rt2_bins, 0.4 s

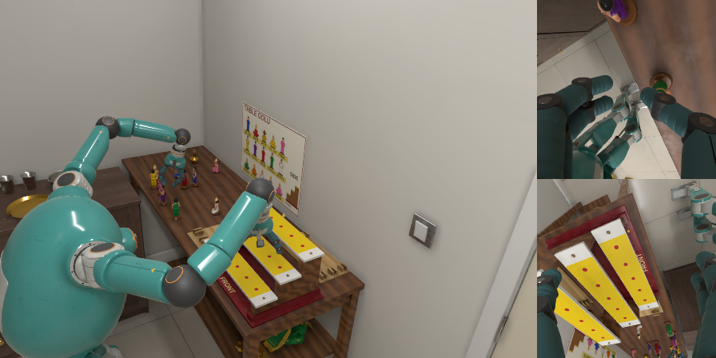R 438 -371 1164, 9 20 -98, -94 35 -1, 126, tips 0 -75 145, 12 75 146, -12 74 146. L 466 424 1012, -25 14 -96, 83 -48 -28, 27, tips 0 23 146, 12 -21 146, -12 -21 146. Base. Camera -89 -1210 1907, 50 74 -45, 85 -53 5

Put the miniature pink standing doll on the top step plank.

0 128 128 128 128 128 128 0 128 128 128 128 128 128 128 128 128 135 203 120 115 103 217 201 128 128 128 128 128 128 128 128 128 128 128 128
